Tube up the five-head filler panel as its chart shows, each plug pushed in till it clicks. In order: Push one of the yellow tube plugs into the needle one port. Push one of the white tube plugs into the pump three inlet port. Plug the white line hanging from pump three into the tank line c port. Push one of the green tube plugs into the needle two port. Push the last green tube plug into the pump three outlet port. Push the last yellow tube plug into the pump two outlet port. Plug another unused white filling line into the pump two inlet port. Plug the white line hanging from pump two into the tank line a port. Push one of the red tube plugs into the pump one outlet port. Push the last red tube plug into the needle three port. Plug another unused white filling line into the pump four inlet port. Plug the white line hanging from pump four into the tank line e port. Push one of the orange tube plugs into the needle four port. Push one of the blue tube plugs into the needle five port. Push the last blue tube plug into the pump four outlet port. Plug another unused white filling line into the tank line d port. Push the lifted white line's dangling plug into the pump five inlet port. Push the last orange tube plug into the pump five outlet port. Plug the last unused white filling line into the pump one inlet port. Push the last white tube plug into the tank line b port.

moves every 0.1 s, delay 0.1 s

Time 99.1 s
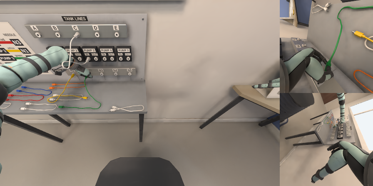C550 R609558303512588545403500525060t513489603i513589604m505536563e635558220 L406606377470584545406465502004t516473590i515451592m506462552e391549289 E500543

L499499503499503500500t500493497i502507496
Lt500492496i502508495
Lt500490496i502509495
Lt499489495i501510494
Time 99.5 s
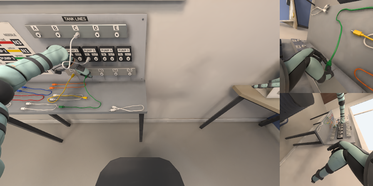C550 R609558303512589545403500525060t513489603i513589604m505536563e634557220 L406606378471585544406465505004t517473590i516451592m506462552e392550291 E500543

Lt500486493i502513492
L500499502t500482490i503517489
L500499505t501481489i504517488
L500499505t501480489i504518488
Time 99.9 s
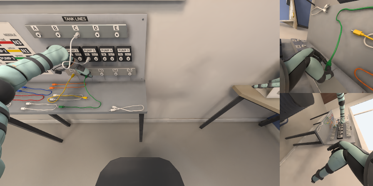C550 R609558303512588545403500525060t513489603i513589604m505536563e634557221 L406606379471585544406465505004t516473590i515451592m506462552e393551292 E500543

L500499505i504518487
L499500505
L499500505
L500500505
